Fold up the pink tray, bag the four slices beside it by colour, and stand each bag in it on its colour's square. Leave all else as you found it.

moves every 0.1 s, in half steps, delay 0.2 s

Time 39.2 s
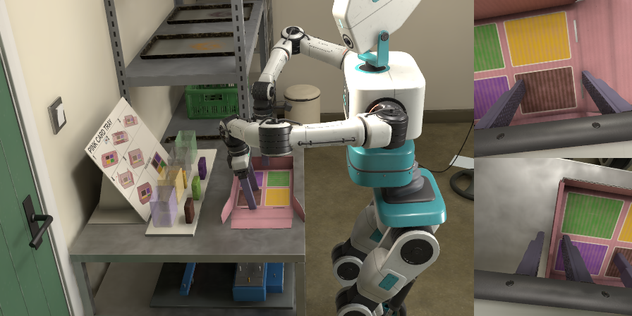C527 R510740708500600500491500400032e542651772 L498747658520598498491500400104e514662593

hold
R496502498
R496504498e497494494
hold
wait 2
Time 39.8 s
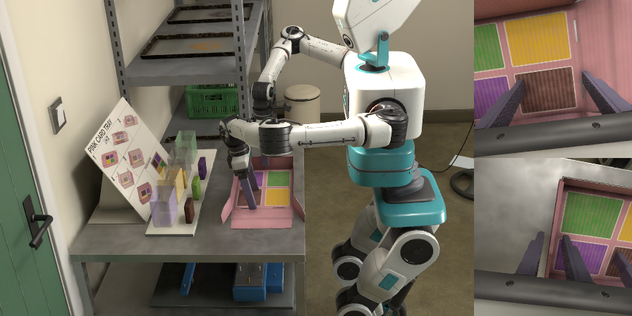C527 R510741707500600500491500400032e542650772 L498747658520598498491500400104e514662593

R499472501
R497446497
R496460482
R495490466 L504512499
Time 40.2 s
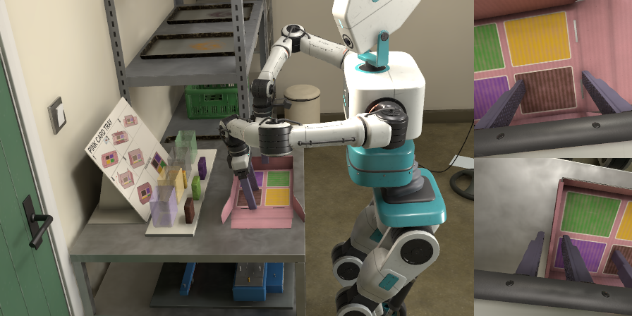C527 R510735707500600500491500400032e543648772 L498747658520598498491500400104e514662593

R495518472 L503480500
R497530489 L501444499
R501520499 L499414501
R503516503 L490418498500500500465e507454496
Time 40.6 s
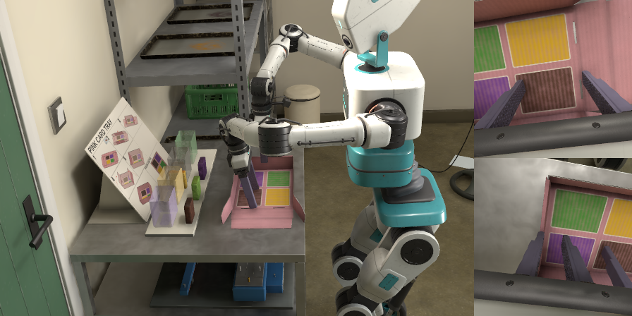C527 R509735702500600500491500400032e540648768 L498741657521598498491500400104e514660592

R503498503 L455452479500500506500
R502480496499500499516e504486499 L419484458500500514460
R495486466e488486476 L404498448501500518460
R494512442500500500536e469502452 L402502446502500520460
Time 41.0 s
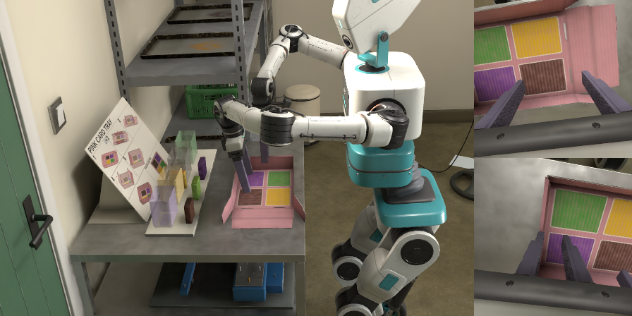C527 R509733702500600500491500400032e540646768 L489730653515599498491499400081e516653590

R496558455e467526457 L404510448502500517460
R498588480e475544474 L414524452501500516460
R499578496e486540491 L444556470500500511477
R500550500e493524496 L485580484
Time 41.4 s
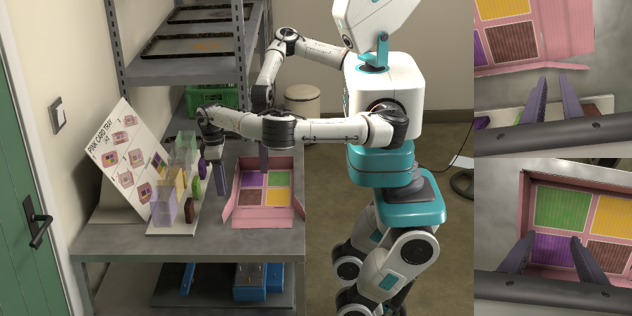C527 R508740693500600501491501400068e535648760 L471731643504600499491500400013e516654587

R500524500 L535564470500500503500
L571530452
L589508466
L591502497501500499500e524486450
